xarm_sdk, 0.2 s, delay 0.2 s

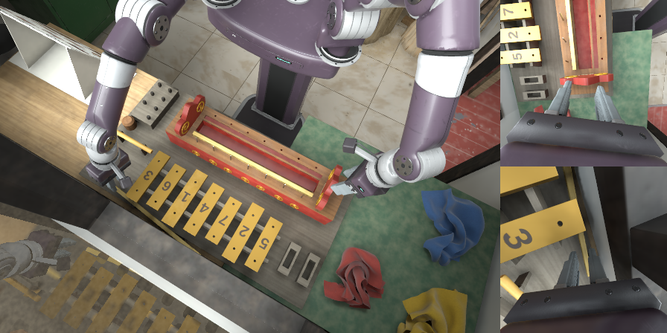R 669 -178 849, 24 -3 -97, 96 -12 24, 21. L 393 369 995, 0 -27 -96, -97 24 -7, 45. Base. Camera 716 249 1675, -33 -14 -93, -50 87 5
right.set_servo_cartesian([668.8, -178.0, 849.1, 166.2, -0.1, 82.9])
right.set_gripper_position(193)
left.set_servo_cartesian([392.9, 368.9, 994.8, -175.6, -15.3, -105.4])
left.set_gripper_position(405)
base.move(0.0, 0.0, 0.0)

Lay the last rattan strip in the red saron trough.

right.set_servo_cartesian([670.3, -176.6, 846.1, 165.9, -0.1, 83.1])
left.set_servo_cartesian([392.7, 368.6, 994.9, -175.6, -15.3, -105.4])
base.move(-0.1, 0.1, 0.0)
